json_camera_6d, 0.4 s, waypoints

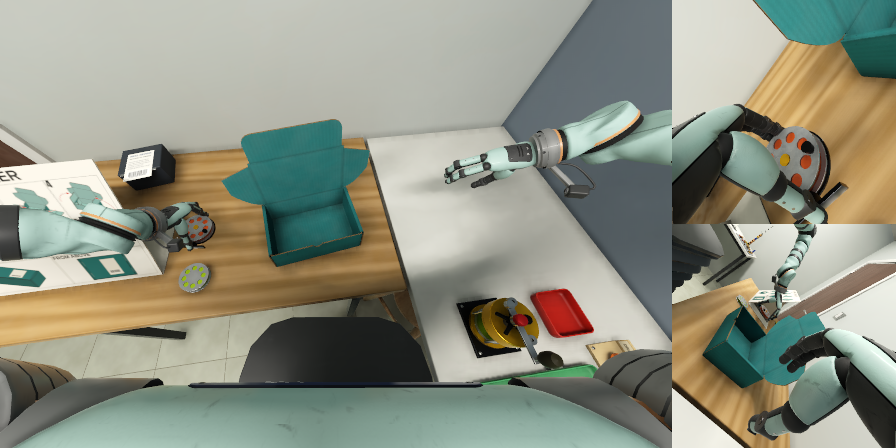R 266 -90 467, -38 28 88, -93 -12 -36, 61, tips 13 2 104, 18 76 105, 3 76 105. L -345 12 557, -1 49 87, -6 87 -49, 81, tips 13 10 103, 18 -84 106, 3 -83 105. Base. Head 0 53. Camera 581, 0 -50 -87
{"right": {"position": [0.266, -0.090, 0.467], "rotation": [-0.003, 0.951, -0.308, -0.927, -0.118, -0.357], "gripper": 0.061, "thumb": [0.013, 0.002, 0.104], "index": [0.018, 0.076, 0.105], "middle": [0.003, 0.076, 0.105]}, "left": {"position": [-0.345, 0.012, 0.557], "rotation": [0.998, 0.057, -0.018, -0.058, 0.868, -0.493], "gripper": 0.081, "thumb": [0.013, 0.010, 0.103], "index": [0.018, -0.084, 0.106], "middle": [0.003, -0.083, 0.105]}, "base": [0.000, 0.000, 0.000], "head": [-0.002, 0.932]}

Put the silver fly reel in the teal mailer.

{"right": {"position": [0.267, -0.090, 0.468], "rotation": [-0.003, 0.951, -0.308, -0.927, -0.119, -0.357], "gripper": 0.061, "thumb": [0.013, 0.002, 0.104], "index": [0.018, 0.076, 0.105], "middle": [0.003, 0.076, 0.105]}, "left": {"position": [-0.228, 0.017, 0.531], "rotation": [0.931, 0.318, -0.181, -0.366, 0.809, -0.461], "gripper": 0.045, "thumb": [0.013, -0.015, 0.107], "index": [0.017, -0.069, 0.107], "middle": [0.004, -0.073, 0.104]}, "base": [0.000, 0.000, 0.000], "head": [-0.002, 0.932]}
